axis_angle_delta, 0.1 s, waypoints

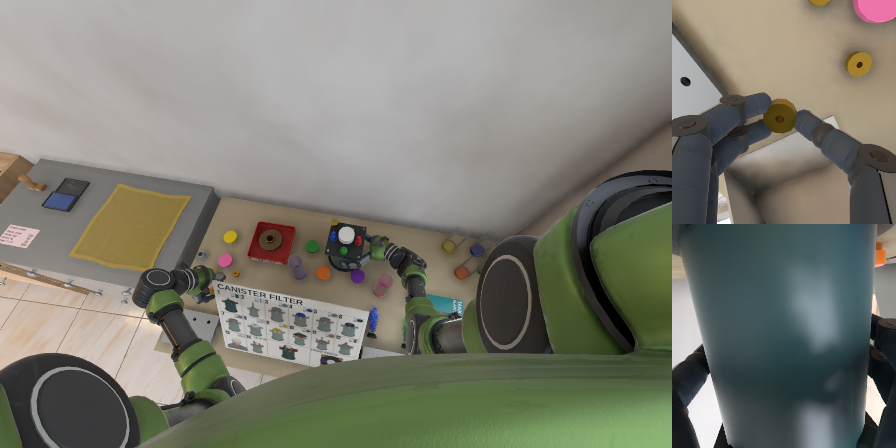R 443 -141 75, 33 92 -20, -94 34 0, 99, tips 0 -56 145, 12 61 146, -12 60 146. L 399 315 89, 0 0 -100, 50 -87 0, 15, tips 0 16 144, 12 -18 146, -12 -16 146. Base. Head -14 63. Camera 89 -13 985, 44 -11 -89, -25 -97 0

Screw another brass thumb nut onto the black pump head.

right position: -0.1 -0.2 -1.0; rotation: -0.96 0.14 -0.24 1.6; gripper: 8.5; thumb: 0.0 4.1 -0.5; index: 0.0 -3.8 -0.1; middle: 0.0 -3.9 -0.2
left position: -0.2 -1.0 12.0; rotation: -0.08 0.46 -0.88 0.6; gripper: 0.2; thumb: 0.0 -1.7 -0.7; index: 0.0 1.7 -0.7; middle: 0.0 1.5 -0.6
base: 0.0 0.0 0.0
head: 0.1 0.0
